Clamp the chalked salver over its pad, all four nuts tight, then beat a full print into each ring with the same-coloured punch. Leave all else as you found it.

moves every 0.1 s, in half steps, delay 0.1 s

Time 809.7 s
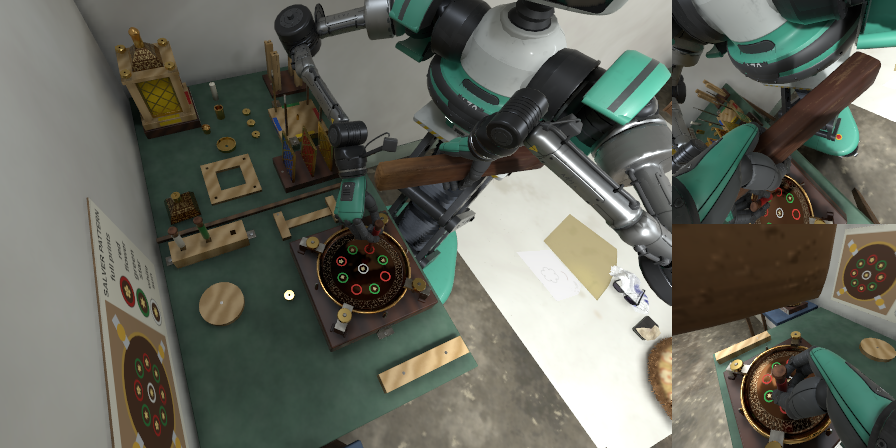C560 R538664341558577475456505410000t519539624i522561623m505540610r490538559l479538555e487623454 L574631349507596472509471405000t518447619i521438625m504445623r488445620l474436609e637600297

L501494458
L500496473
L500520494
L503642516
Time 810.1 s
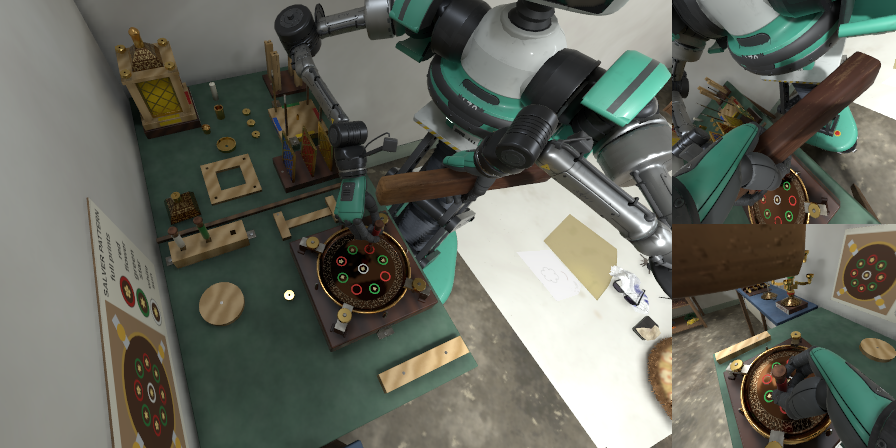C560 R538664340558577475456505410000t519539624i522561623m505540610r490538559l479538555e487623454 L574631342506596472509472405000t518447619i521438625m504445623r488445620l474436609e641601297

L510730528e534582511
L508564509500500500500e514520502
Rt498502500m500500499 L493328481e482436490
Rt497503501 L490292480501500504500t500485492i499515495l499499500
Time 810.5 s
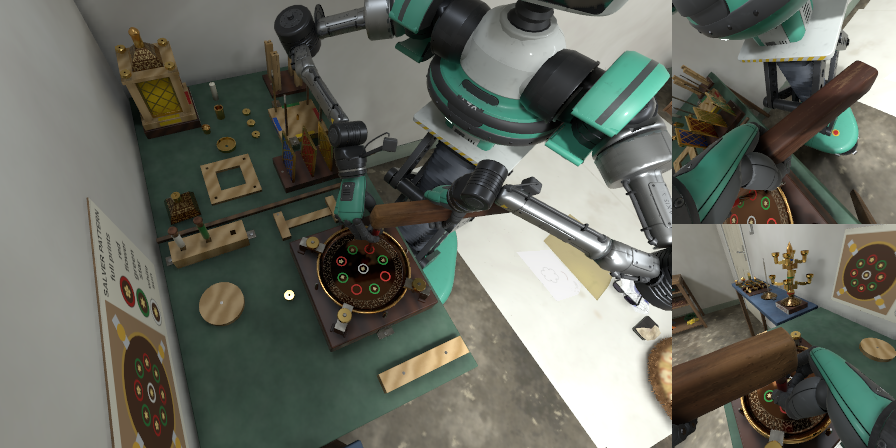C560 R538664340558577475456505410000t519540624i522561623m505540610r490538559l479538555e487624454 L575656345508596472509472404000t518447619i521437625m504445623r488445620l474437609e645611299

Rt495504500 L497404497
Rt495510498m500502502
Rt496514495m500504505 L501496498
R500504500t497518493m500506506
